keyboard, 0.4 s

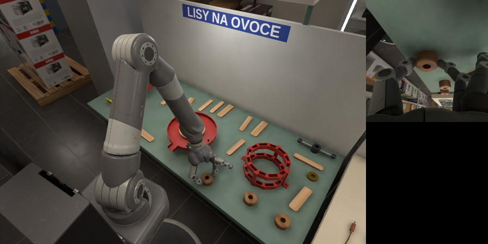R 43 896 534, 20 93 -32, 85 0 53, 50, tips 0 -38 176, 30 119 162, 0 35 178, -30 119 162. Base. Camera 926, -5 70 71, 100 7 0

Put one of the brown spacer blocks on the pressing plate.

> a1 r22 w4 q1 x15 index 0 -10 7 ring 0 -10 6
